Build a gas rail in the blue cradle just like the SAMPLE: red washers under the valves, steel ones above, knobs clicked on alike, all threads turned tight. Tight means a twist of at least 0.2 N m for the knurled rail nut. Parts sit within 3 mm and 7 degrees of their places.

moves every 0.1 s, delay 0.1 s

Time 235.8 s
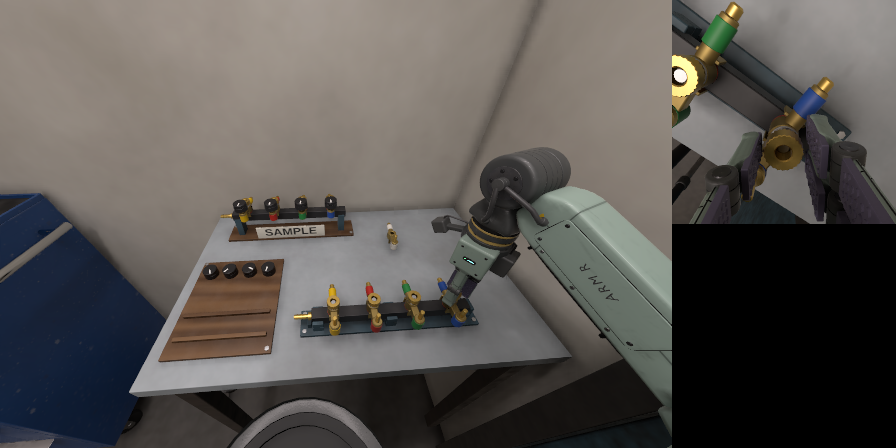C540 R559596313500600499561501580031e585572235

R500500500500443500500e500499499
R500500500500445501500e500499499
R500500500500444501500e500501501
R500500500501444500500e500502499
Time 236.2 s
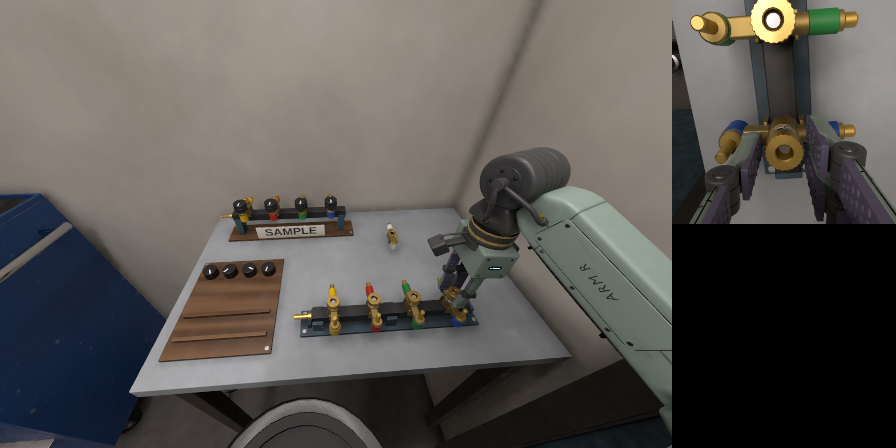C540 R559596313500600499491501600031e585572235

R500500500501445500500e500501498
R500500500500443500500e500500501
R500500500500443500500e500501502
R500500500500443500500e500500500
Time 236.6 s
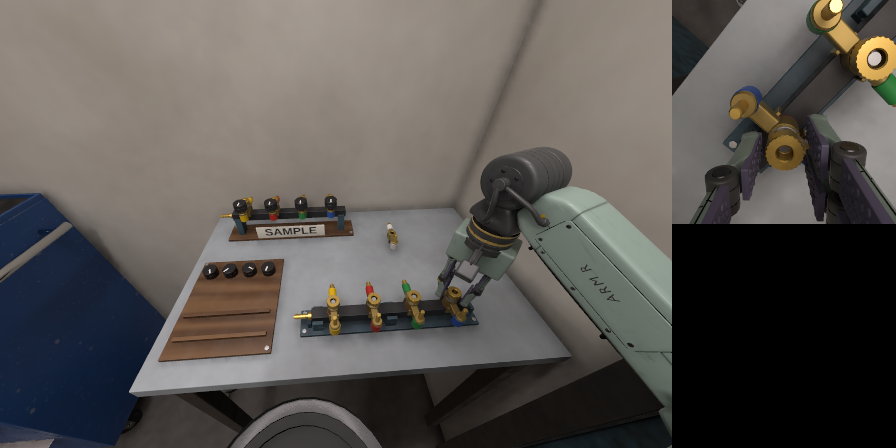C540 R559596313500600500414500551031e585572235

R500500500500444500500e500500500
R500500500500451500489e500500501
R500500500500491500500
R500500500500531500500e500499498
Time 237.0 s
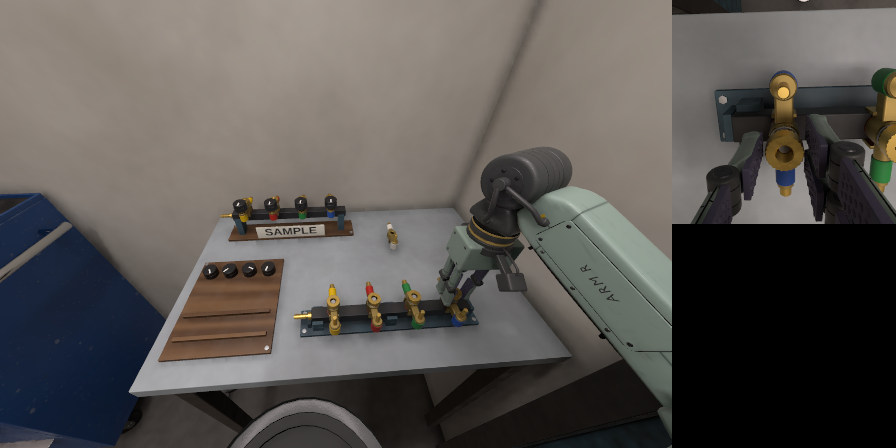C540 R559596313500600500400500499025e584572235

R500500500500552500500e500501501
R500500500500556500500e500501501
R500500500500557500500e500501501
R500500500500557500500e500501501
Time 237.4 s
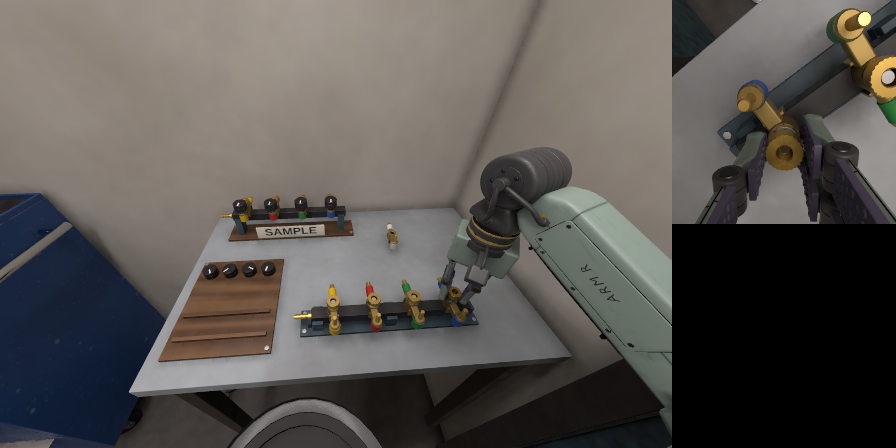C540 R559596313500600500430500571024e585572235

R500500500500556500500e500499499
R500500500499557500500e500498500
R500500500499556500500e500500503
R500500500499556500500e500499500
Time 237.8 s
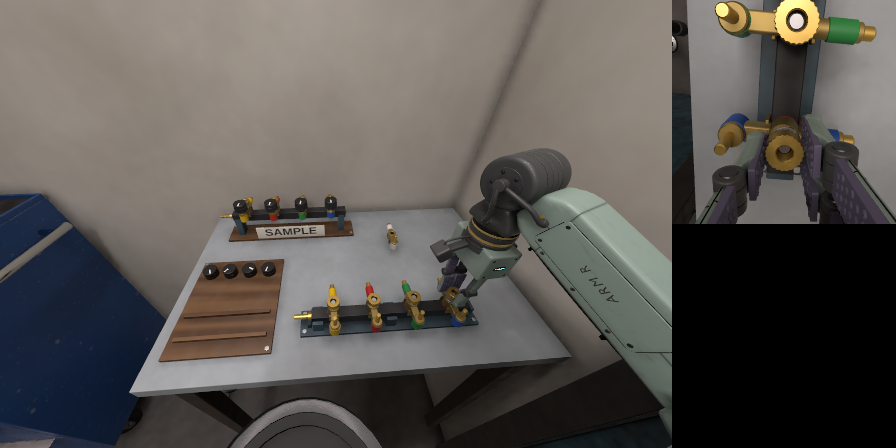C540 R559596313500600500505500600024e585572235

R500500500500556500500e499497500
R500500500500555499500e500500500
R500500500499557500500e500500502
R500500500499556500500e500499501
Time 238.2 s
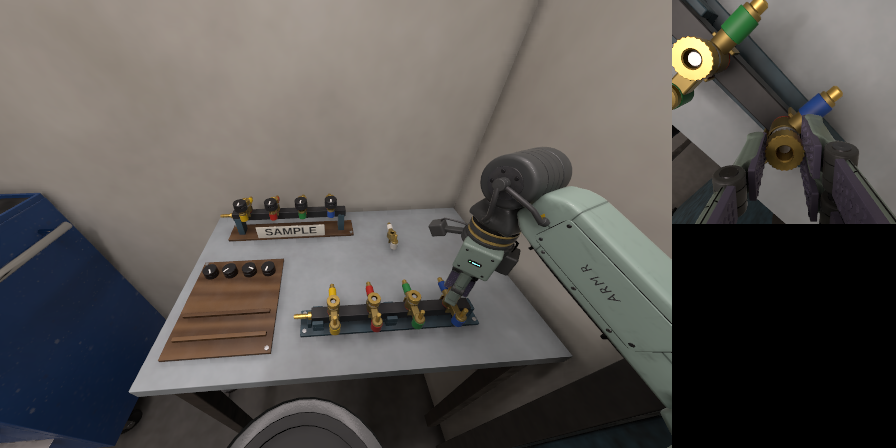C540 R559596313499600499577501564024e585572235

R500500500500557500500e500501500
R500500500500557500500e500501501
R501500500499556500500e500500502
R501500500499549500510e500499500
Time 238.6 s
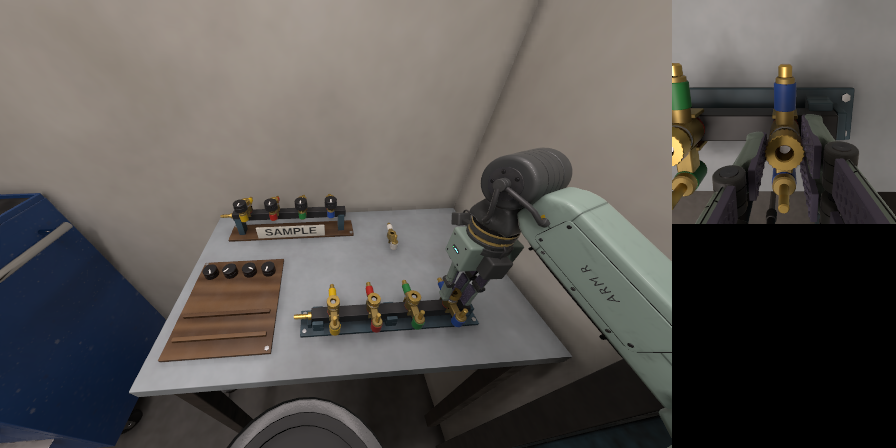C540 R559597313499600500599501485024e585572235

R500499500500510499507e500500501
R500499500500469500500e500499500
R500500500500448500500e500499500
R500500500500444500500e500499500
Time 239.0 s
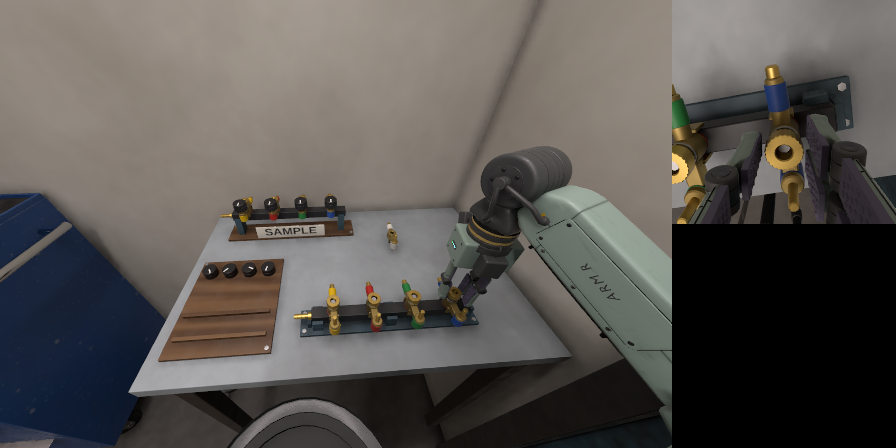C540 R559596313500600499600500509031e585572235

R500501500500443500500e500499499
R500500500500443500500e500501501
R500500500500444500500e500501502
R500500500500443501500e500500500
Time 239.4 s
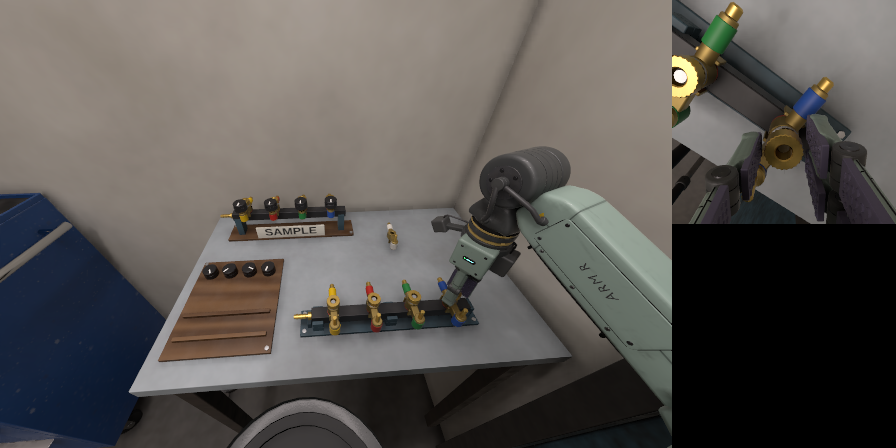C540 R559596313500600499568500573031e585572235

R500500500500444501500e500499499
R500500500501443500500e500501498
R500500500501443500500e500502500
R500500500500443500500e500500500
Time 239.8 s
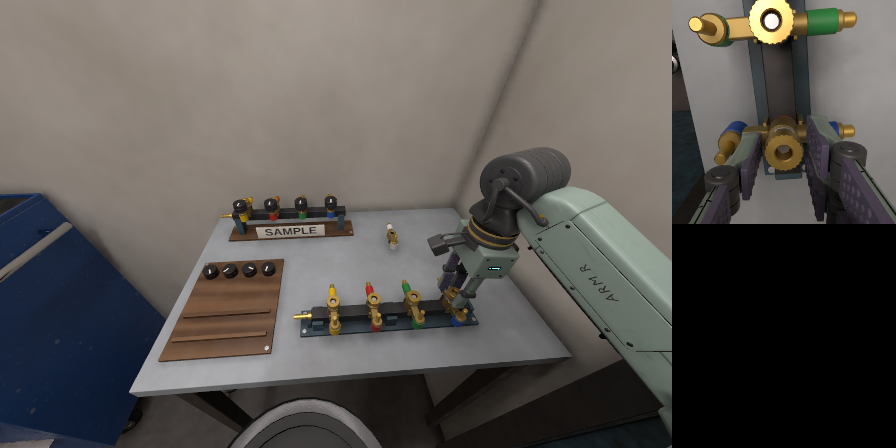C540 R559596313500600500481500598031e585572235

R500500500500443500500e500499499
R500500500500445500500e500500500
R500500500500444500500e500500500
R500500500500444500500e500500500
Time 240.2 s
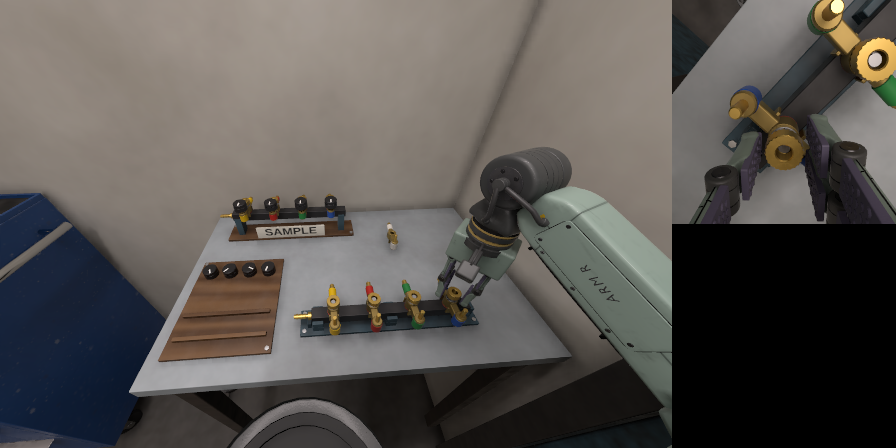C540 R559596313500600500414500551031e585572235

R500500500500444500500e500501502
R500500500500452500489e500500500
R500500500500491500500e500500500
R500500500500531500500e500499499
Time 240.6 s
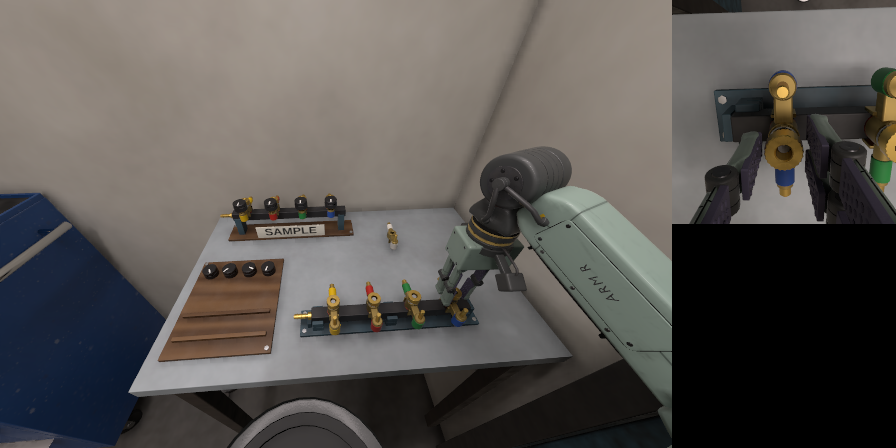C540 R559596313500600500400500499026e585572235

R500500500500552500500e500500500
R500500500500557500500e500500500
R500500500500557500500e500500499
R500500500500556500500e500501501
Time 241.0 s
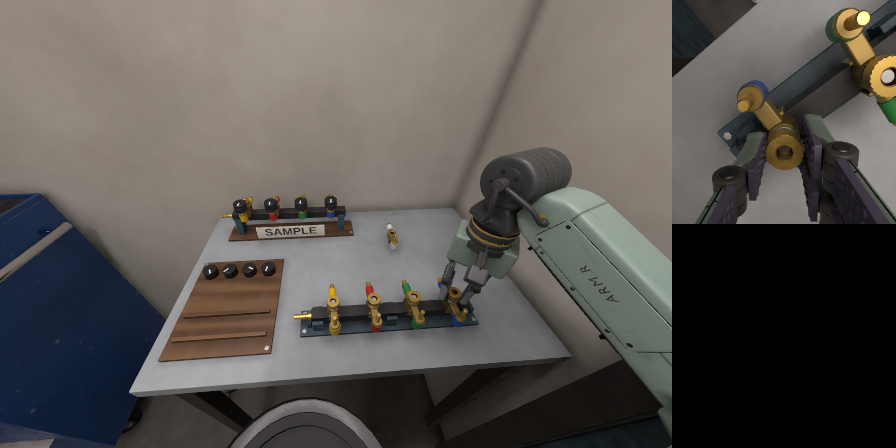C540 R559596313500600500429500570024e585572235

R500500500500557500500e500499499
R500500500500556500500e499496500
R500500500499557500500e500499501
R500500501499556500500e500500503
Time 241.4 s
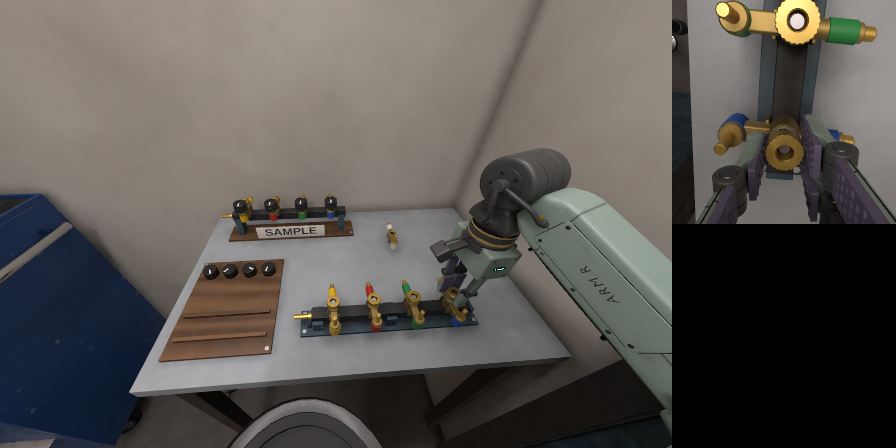C540 R559596313500600500506500600024e585572235

R500500500500556500500e500500500
R500500500500557500500e500500500
R500500500499557500500e500500503
R500500500499555500500e500499500
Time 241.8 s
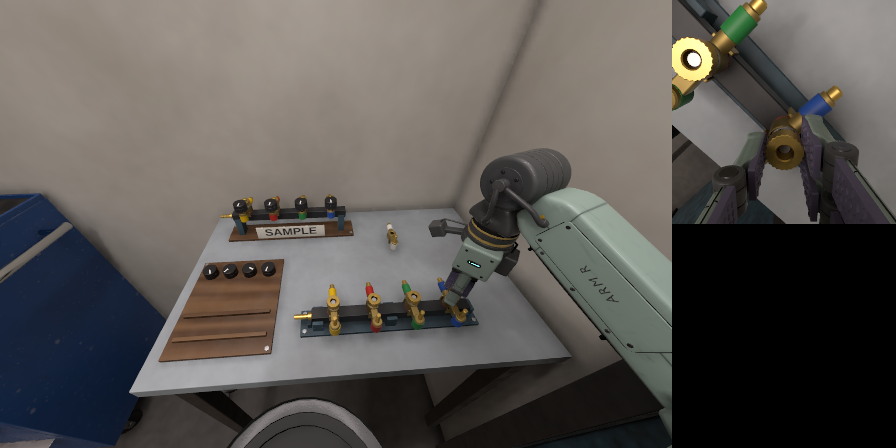C540 R559597313499600500571501570024e585572235

R500499500500555500500e500500499
R501499500500556500500e500501500
R501499500499557500500e500500502
R500499500499553499500e500498501
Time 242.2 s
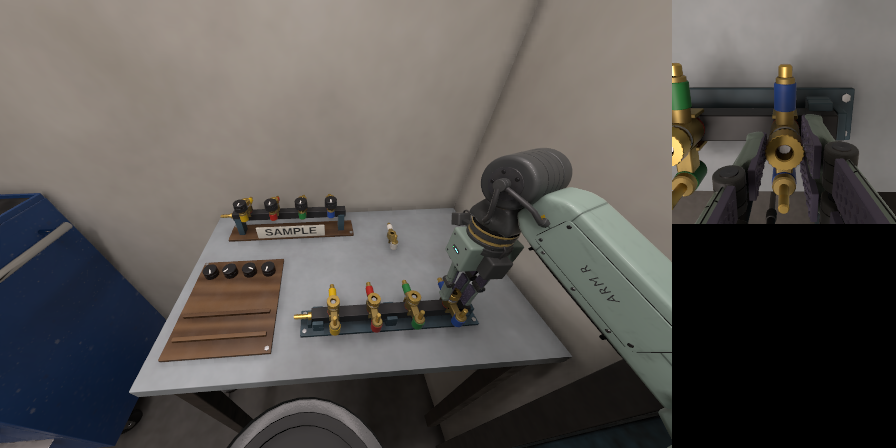C540 R559596313499600499599501485024e585572235

R500499500500533499500
R500499500500512500500
hold
hold
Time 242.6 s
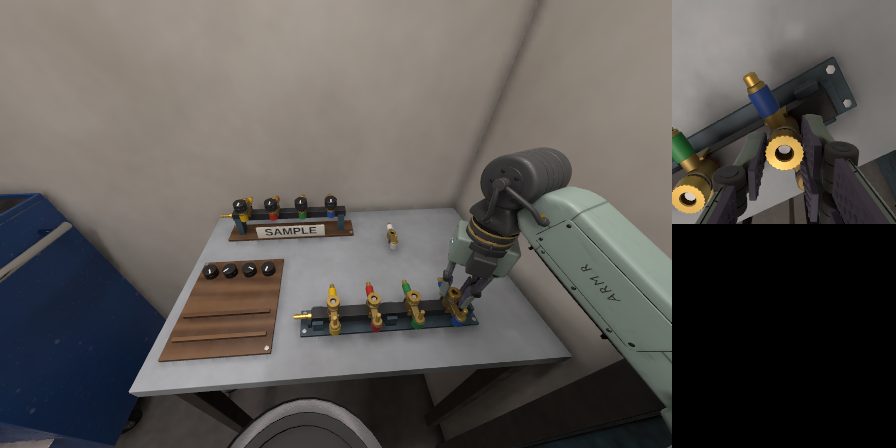C540 R559596313499600499590500457024e584572235

hold
hold
R500498499
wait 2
R500498499500477500510e500500502
R500498500500454500507e500500503
R500499500500444500500e500499501
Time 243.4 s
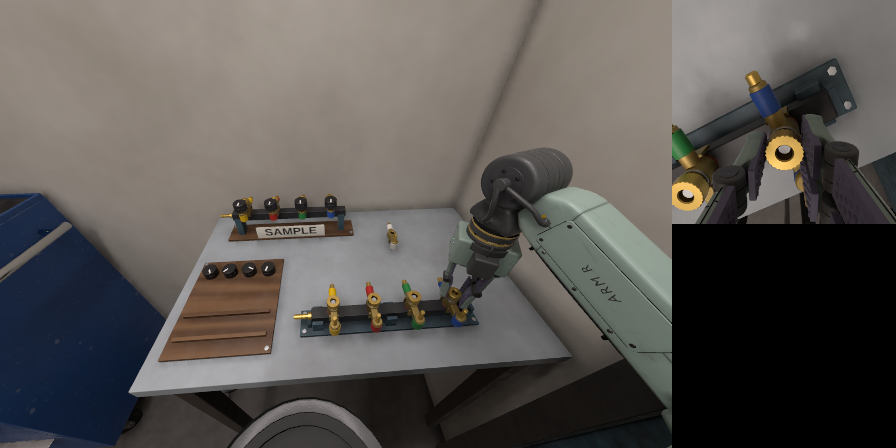C540 R559596313499600500595501468025e584572234

R500500500500443500500e500499500
R500500500500443500500e500498499
R500501500500444500500e500500501
R500501500500443500500e500501501
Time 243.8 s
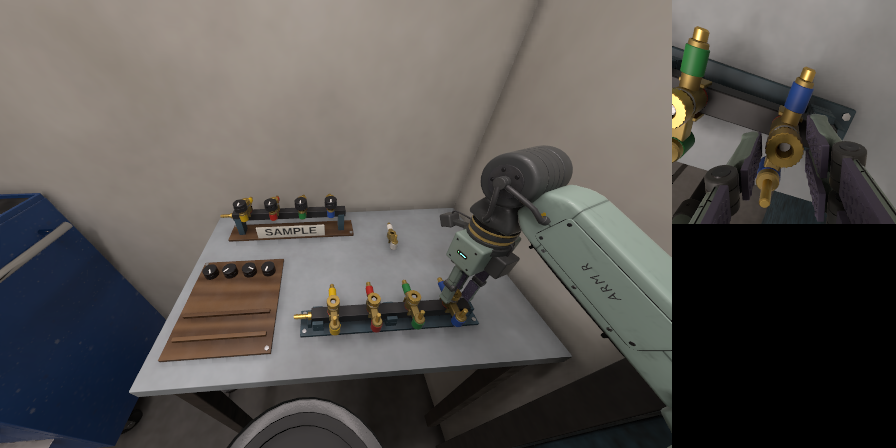C540 R559596313500600499582501558031e584572235

R500500500500444500500e500500500
R500499500500444500500e500499500
R500500500500444501500e500501501
R500500500500445501500e501504500
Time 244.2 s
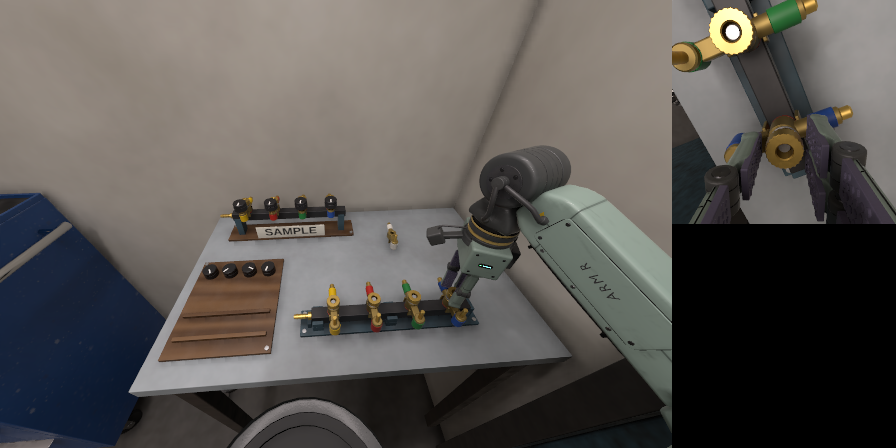C540 R559596313500600499512501599031e585572235

R500500500500444500500e501503500
R500500500501444500500e500500498
R500500500500443500500e500500499
R500500500500443500500e500500499
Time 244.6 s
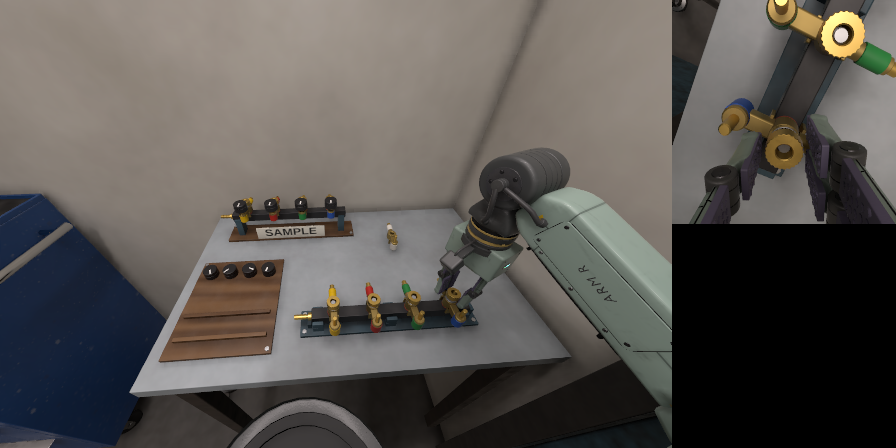C540 R559596313500600500434500575031e585573235

R500500500500444500500e500499499
R500500500500444500500e500498498
R500500500500452500489
R500500500500490500500
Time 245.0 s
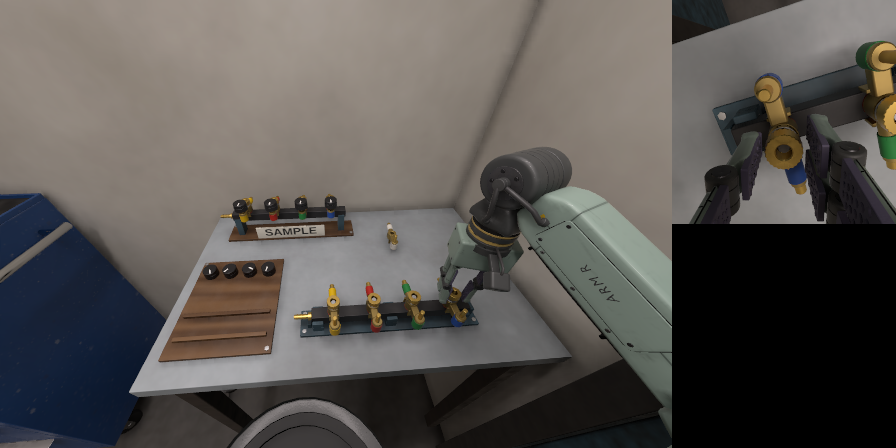C540 R559596313500600500400500504031e585573235

R500500500500532500500e500499498
R500499500500552500500e500499498
R500499500500555500500e500499498
R500499500500556500500e499496499
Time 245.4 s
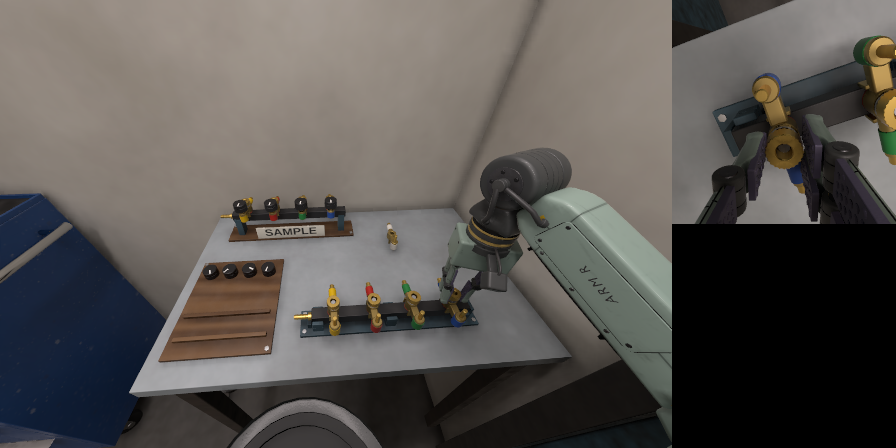C540 R559596313500600500407500536024e585573235

R500499500500557500500e500499500
R500499500499557500500e501502501
R500499500499557500500e500498502
R500499500500557500500e500500500
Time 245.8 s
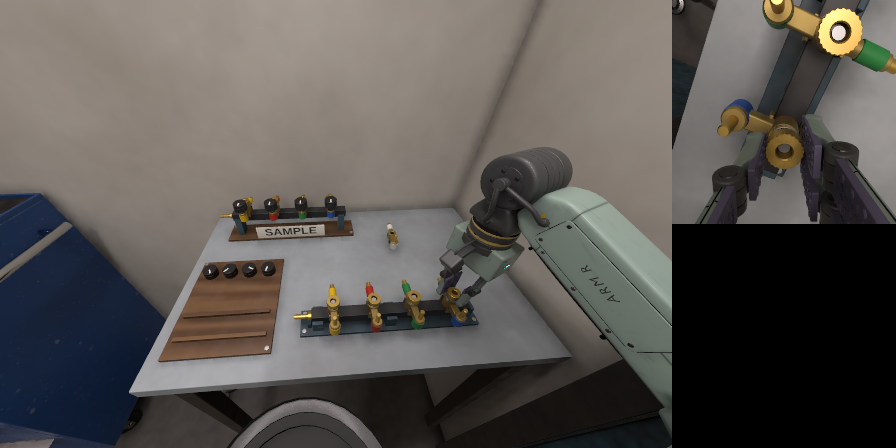C540 R559596313500600500474500597024e585572235

R500499500500557500500e500501501
R500499500499556500500e500498500
R500499500499556500500e500498500
R500499500499556500500e500499501
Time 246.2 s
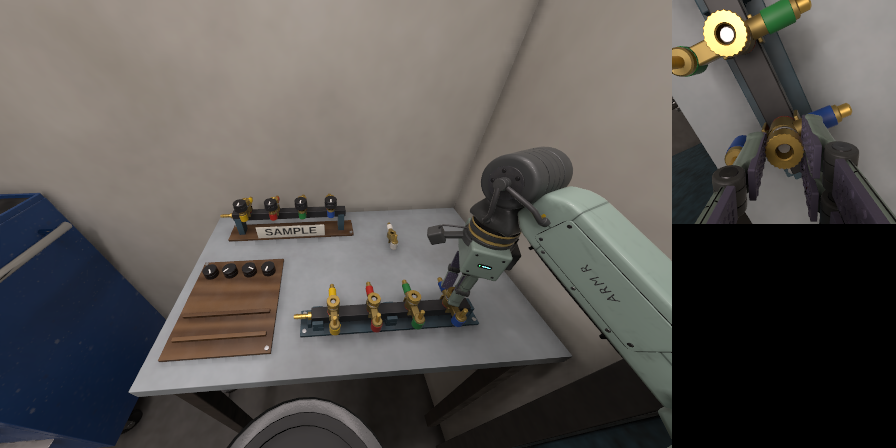C540 R559596313500600500555500584024e585572235

R500499500499556500500e500500503
R500499500499557500500e500498500
R500499500500557500500e500499498
R500499500500557500500e500500499
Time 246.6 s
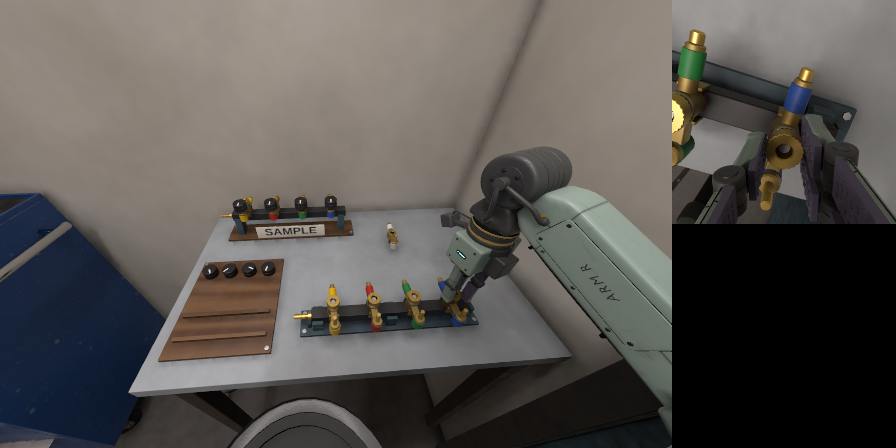C540 R559596313499600499596501527024e585572235

R500499500499548500510e501503502
R500499500500510500507e500501502
R500499499500469500500e500499499
R500499499500447500500e500499499
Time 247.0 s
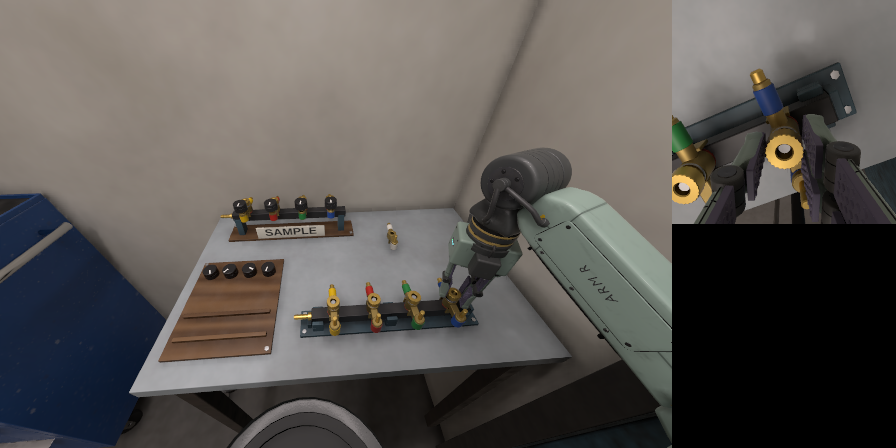C540 R559596313499600500598501478031e585572235

R500500500500443500500e500499500
R500501500500445500500e500499499
R500500500500445500500e500499500
R500500500500443500500e500499500
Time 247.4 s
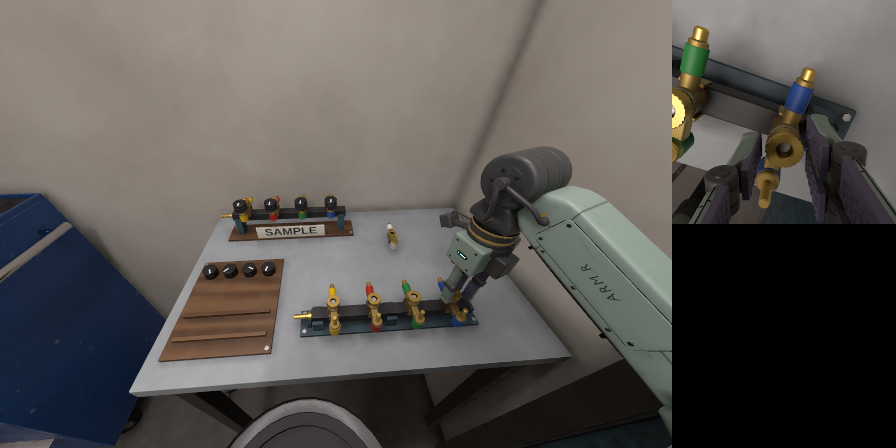C540 R559596313500600499587501549031e585572235

R500500500500443500500e500500500
R500500500500444500500e500499498
R500500500500444501500e500501501
R500500500500444501500e500500500
